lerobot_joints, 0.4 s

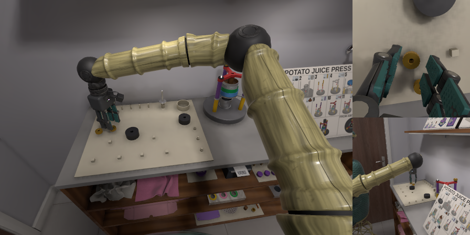R joints 109 3 76 90 -70 -78 15, 655 253 58, -1 0 -100, -93 37 1, 40. Torso joints 509. Base. Head -3 41. Camera 134 -4 526, 75 -4 -66, -5 -100 0
{"j1.pos": 109.2, "j2.pos": 2.7, "j3.pos": 76.0, "j4.pos": 90.2, "j5.pos": -69.8, "j6.pos": -77.7, "j7.pos": 14.7, "grip.pos": 36, "t1.pos": 509.2, "forward.pos": 0.0, "left.pos": 0.0, "turn_left.pos": 0.0, "pan.pos": -2.8, "tilt.pos": 41.2}

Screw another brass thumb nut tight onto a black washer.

{"j1.pos": 107.6, "j2.pos": 2.6, "j3.pos": 75.0, "j4.pos": 90.7, "j5.pos": -71.6, "j6.pos": -76.1, "j7.pos": 15.3, "grip.pos": 36, "t1.pos": 508.3, "forward.pos": 0.0, "left.pos": 0.1, "turn_left.pos": 0.0, "pan.pos": -2.8, "tilt.pos": 41.1}
